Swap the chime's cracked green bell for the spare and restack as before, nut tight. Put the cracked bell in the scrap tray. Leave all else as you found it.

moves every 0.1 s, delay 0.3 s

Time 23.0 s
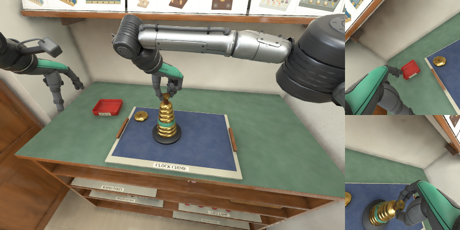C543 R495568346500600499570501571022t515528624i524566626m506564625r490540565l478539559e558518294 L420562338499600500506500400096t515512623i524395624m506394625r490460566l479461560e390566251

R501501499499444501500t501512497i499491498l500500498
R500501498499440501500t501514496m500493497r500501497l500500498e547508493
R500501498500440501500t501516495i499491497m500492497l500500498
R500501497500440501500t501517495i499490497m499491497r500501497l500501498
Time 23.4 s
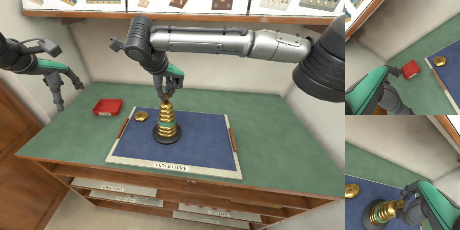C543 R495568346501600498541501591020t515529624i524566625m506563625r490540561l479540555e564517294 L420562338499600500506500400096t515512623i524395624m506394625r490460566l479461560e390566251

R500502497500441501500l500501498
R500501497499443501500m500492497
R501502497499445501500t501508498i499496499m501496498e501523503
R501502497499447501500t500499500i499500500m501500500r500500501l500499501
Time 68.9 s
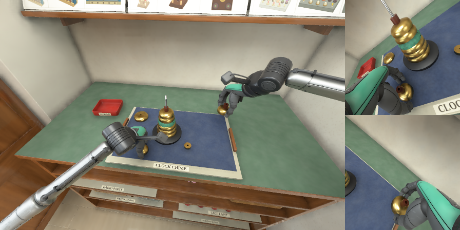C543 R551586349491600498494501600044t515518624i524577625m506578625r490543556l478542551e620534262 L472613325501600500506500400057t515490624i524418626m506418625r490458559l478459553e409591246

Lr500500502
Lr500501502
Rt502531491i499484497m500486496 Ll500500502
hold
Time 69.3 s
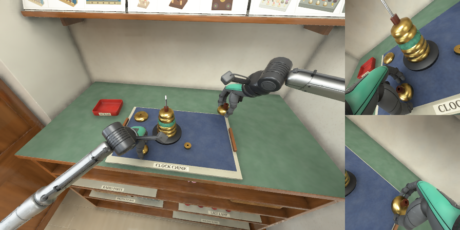C543 R551586349491600498494501600044t516518624i523577625m506578625r490543556l478542551e620534262 L472613325501600500506500400058t515490624i524417625m506417625r490459564l479461557e409591246

Rm500485496
R498501498t501531491 L499499498
R490508497500496501500 L499487498
R480516496500492501500e488503518 L500472500t500502500i500497500m500497500
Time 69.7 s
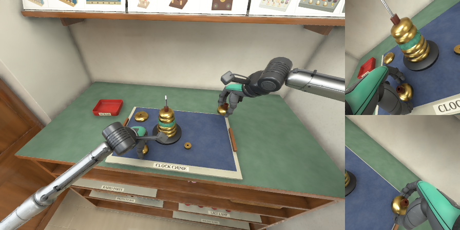C543 R551586349491600498494501600044t517518624i523577625m506578625r490543556l478542551e620534262 L472613325501600500506500400058t515490624i524417625m506417625r490459566l479461560e409591246

R470524494500488500500e484505523 L503458506500501498500t500507500i500493500m500493500
R463528493500485500500t501530491i498485497m500486496e481508527 L506453513500504496500
R460531492500484500500e479511528 L510456524499508493500
R461530493500485500500t501529492e477512528 L514462534499511490500
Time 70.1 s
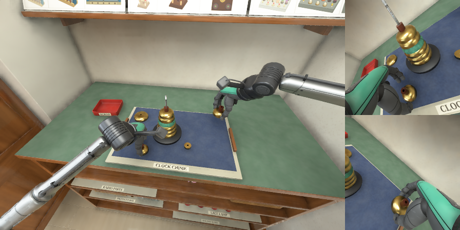C543 R546590349490599497487501599044t516518624i523577625m506578625r490543556l478542551e619535263 L472606326501600500506500400060t515491624i524415626m506415625r490459566l479461560e409590248

R468524495501487501500e478511524 L516465540499512488500
R476518495500491501500e482509519 L516469539499512488500
R488509496500495501500 L513474532500510489500
L510480524500508492500
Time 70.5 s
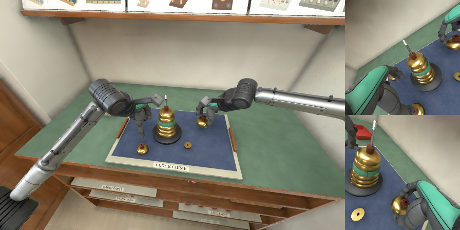C543 R531601346491599495466502594044t515518624i523577625m506578625r490543556l478542551e613537270 L477589336512599498494499400072t515497624i524410625m506410625r490459566l479461560e414585259

L505489512501504495500
R500500497 L502496503
hold
L500501498500500500500
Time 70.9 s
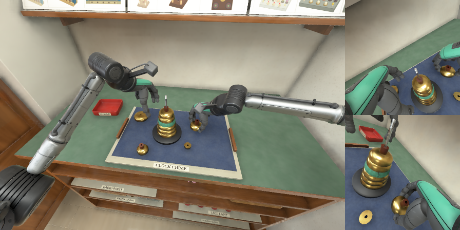C543 R526605345490599494460501592044t515518624i523577625m506578625r490543556l478542551e610539274 L482579349524597495480499402072t515497624i524410625m506410625r490459566l479461560e420579268

L500501499
hold
hold
Li500499500m500501500
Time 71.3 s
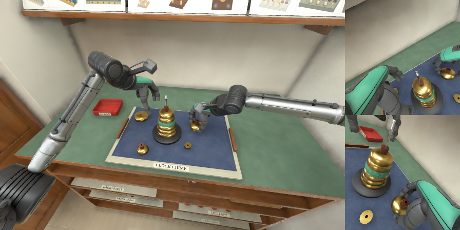C543 R526605345490599494460501592044t515518624i523577625m506578625r490543556l478542551e610539274 L483578349525597495480500402072t515497624i524410625m506410625r490459566l479461560e421579269

Lt500504500i498495500m499513497
Lt500509500i495490500m499534482
Lt500513499i493487499m500541463
Lt500512499i493490498m501532454
hold
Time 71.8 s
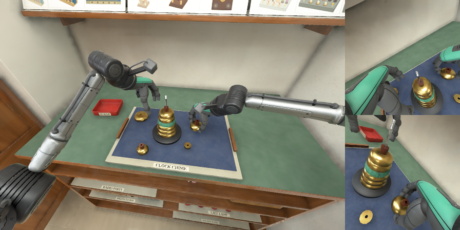C543 R526605345490599494460501592044t515518624i523577625m506578625r490543556l478542551e610539274 L483578350525597495480500402072t515498624i523409626m506413625r490459566l479461560e421579269

Li498498499
Lm500501495
hold
Rt501528493i499486498
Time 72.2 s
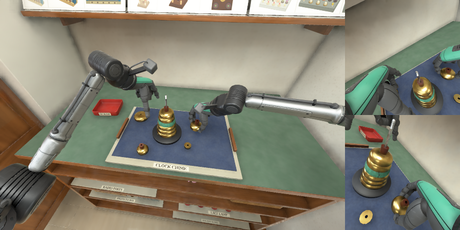C543 R526605345490599494460501592044t515518624i523577625m506578625r490543556l478542551e610539274 L483578349525597495480500402072t515512623i516395624m506456579r490459566l479461560e421579269

hold
hold
Rm500487497
Rt501528493
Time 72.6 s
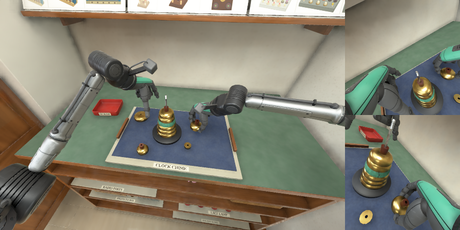C543 R526605345490599494460501592044t515518624i523577625m506578625r490543556l478542551e610539274 L483578350525597495480500402072t515512623i515394624m506457574r490459566l479461560e421579269

hold
Rt502527493i499487498
hold
hold
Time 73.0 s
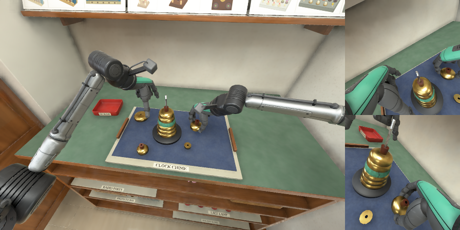C543 R526605345490599494460501592044t514518624i524577625m506578625r490543556l478542551e610539274 L483578350525597495480500402072t515512623i515394624m506457574r490459566l479461560e421579269

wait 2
R500511498501500499500 L509507496t500494502i500508502
R500521498t503523495i498489498m500488497 L517514495t500489502i500511502
R501526497t503521496i498490499m500490498 L523517494t500485501
R501522498t503519497i498491499 L523514494i500506500
R500517498t502518497m500491498 L522511494t500493500i500504500
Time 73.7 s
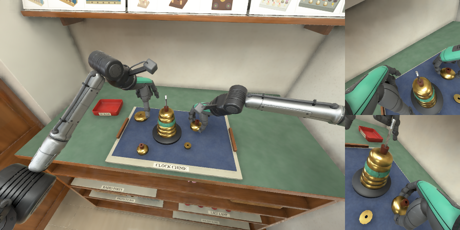C543 R526606345490599495460501592044t514518624i524577625m507578625r490543556l478542551e610540274 L484579349525597495480500402070t515512623i515396624m506457574r490459566l479461560e421579269

R499511497t501517497i499491499m500492498 L518508494t500499499i500502500
R500505498i499492499 L511504495t500506499i500505500l500500499
Rt501517497m500494499 Lt500503499i500502500l501500500
Rt501516497 L500501499t500499500
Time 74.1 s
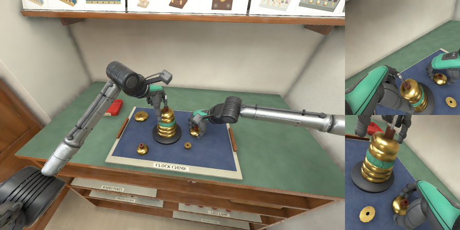C543 R526615345491599495460501592045t515518625i523578626m507578626r490543556l478542551e609543274 L493585348525597495480500402049t515495626i515407625m506457574r490459566l479461560e425582269

Lt500491500i500505501m500500498r500500499l500500499
Lt500500499i500499500m500500501r500500501l500499500
Ri499493499 Lt500501500i500501500m500500501l500499500
Rt501519496i499491499m500492499 Lt500501499r500500501l500500501
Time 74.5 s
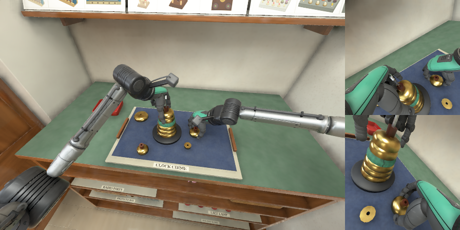C543 R526615345491599496460500592045t515517625i523577626m506578625r490543556l478542551e609544275 L496586347525597495480500402050t515499625i515410626m506457574r490459566l479461559e427582269

R500502497t502529492i499486497m500487497r500500501 Lt500493500i500506500
R500501497t501524495i499488498m500489498 Lt500489500i500511500
Rt500508499i500496499m500496499r500500499 Lt500488500
Rt500499500i500501500m500501500r500500499 Lt500497500i500501500
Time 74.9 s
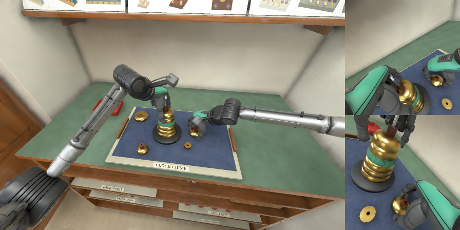C543 R526615345491599496460500592045t515517624i523577626m506578625r490543556l478542551e609544274 L495586347525597495480500402048t515497625i515411626m506457574r490460566l479460559e427582269

Rt500498500i500502500 Lt500489499i501510499m500500498r500500498l501500498
R500501498t500498500i499502500m500502500 Lt501478496i502522496m500500497r500500497
Rt500498500i499503500m500503500 Lt502471494i503530493l501500497
Rt500494500i500506500m500507500r500499501l500499501 Li503529494m500500497r500500497l501500497
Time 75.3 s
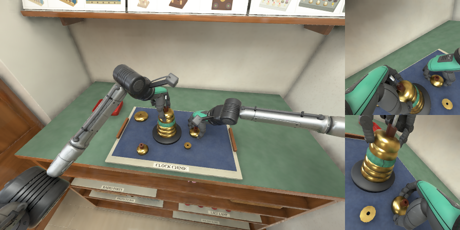C543 R526615345491599496460500592046t515516625i524578625m506578625r490543556l478542551e609544274 L495586347525597495480500402036t515488625i515418626m506457575r490460566l478461560e427582269

Rt500492500i500507500m500511501r500497503 Lt503468493i504533492m500500497r500500497
Rt500494500i501505500m500511501r500498506l501498505 Lt503468492m500500497l501500498
Rm500509501r500499504l501499504 Lm500500497r500500497l500500498
Rm500507500r500501505 Li501533491m500500497l500500498
